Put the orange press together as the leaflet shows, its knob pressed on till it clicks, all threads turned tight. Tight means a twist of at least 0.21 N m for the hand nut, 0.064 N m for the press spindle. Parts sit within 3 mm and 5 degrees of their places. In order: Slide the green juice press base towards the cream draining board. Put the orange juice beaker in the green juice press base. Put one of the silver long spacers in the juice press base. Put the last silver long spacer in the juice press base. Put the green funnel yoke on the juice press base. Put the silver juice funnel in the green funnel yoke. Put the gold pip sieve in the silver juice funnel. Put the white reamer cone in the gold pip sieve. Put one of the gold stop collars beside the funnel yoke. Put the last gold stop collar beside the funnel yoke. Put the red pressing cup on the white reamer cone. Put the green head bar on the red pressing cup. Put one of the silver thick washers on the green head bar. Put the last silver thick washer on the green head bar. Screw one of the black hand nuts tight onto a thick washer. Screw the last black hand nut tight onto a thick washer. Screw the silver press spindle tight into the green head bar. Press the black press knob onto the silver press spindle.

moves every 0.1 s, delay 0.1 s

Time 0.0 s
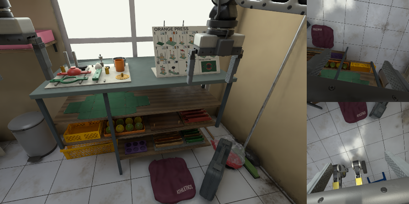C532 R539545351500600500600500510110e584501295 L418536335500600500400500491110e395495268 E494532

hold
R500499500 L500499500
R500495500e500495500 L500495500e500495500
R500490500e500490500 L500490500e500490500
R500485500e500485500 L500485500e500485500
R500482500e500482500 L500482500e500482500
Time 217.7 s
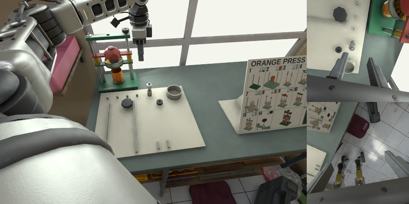C548 R614538284500600500575500434110e604496214 L486583387500600500493500600044e431535341 E541548

L514531478500481499500
L515532479500481500500
L516532482500481500500
L516532484500481500500
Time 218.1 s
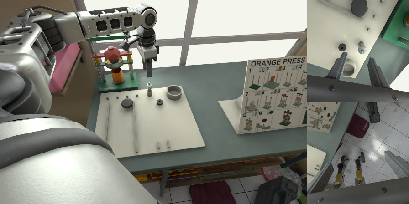C548 R614538284500600500575500434110e604496214 L492597377500600500465500594045e430538340 E541548

L515531486500481500500
L516531488499481500500
L517531490500481500500
L517529491500482499500
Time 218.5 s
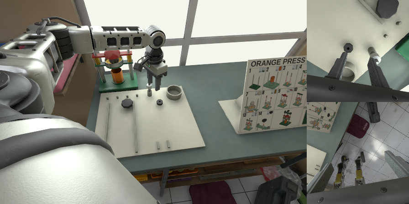C548 R614538284500600500575500434110e604496214 L499611372500600500440500580045e434543341 E541548

L515525493500484499500
L511519495500488500500
L507513497500493500500
L503506499500497500500
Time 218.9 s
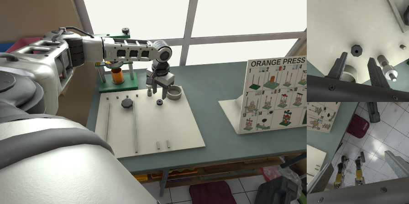C548 R614538284500600500575500434110e604496214 L505621369500600500424500565045e440549341 E541548

hold
hold
hold
Le501491502
Le503485504
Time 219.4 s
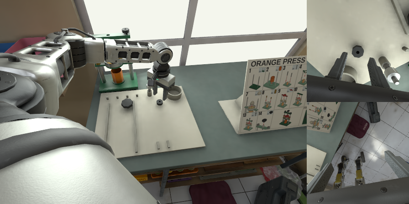C548 R614538284500600500575500434110e604496214 L505622369500600500423500564045e441550341 E541548

Le503484504
L500500500e504483504
Le506484504
Le505484503
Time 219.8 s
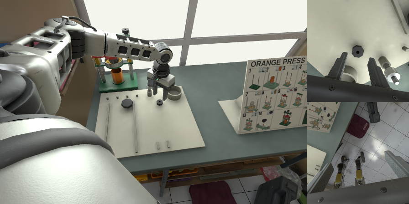C548 R614538284500600500575500434110e604496214 L505622369500600500423500564045e442543343 E541548

Le506484503
Le508482503
Le507482502
Le506487502
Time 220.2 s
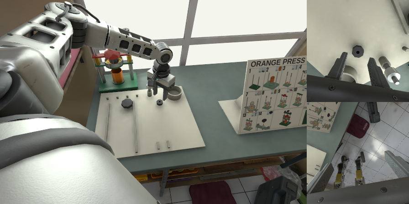C548 R614538284500600500575500434110e604497214 L505622369500600500423500564045e445536345 E541548

hold
hold
hold
hold
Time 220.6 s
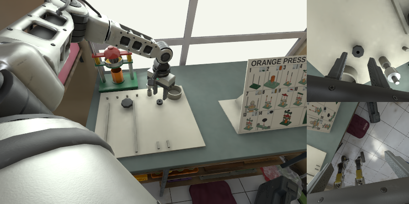C548 R614537284500600500575500434110e604496214 L505621369500600500423500564045e447532345 E541548

hold
L500510500500498500500
L499519500500496500500
L499523500500497500500
L500522500
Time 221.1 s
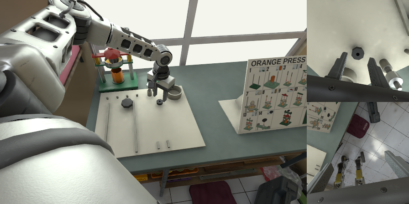C548 R614537284500600500575500434110e604496214 L505625369500600500422500562045e448534345 E541548

L500518500500499500500
L500513500
hold
L500502500
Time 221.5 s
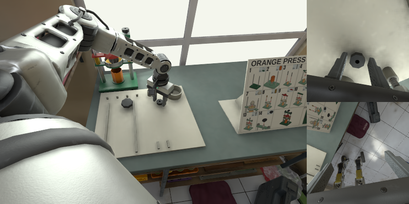C548 R614537284500600500575500434110e604496214 L505633369500600500420500561045e450538345 E541548

hold
L500500500500500500460
L500500500500500500460
L500500500500500500460
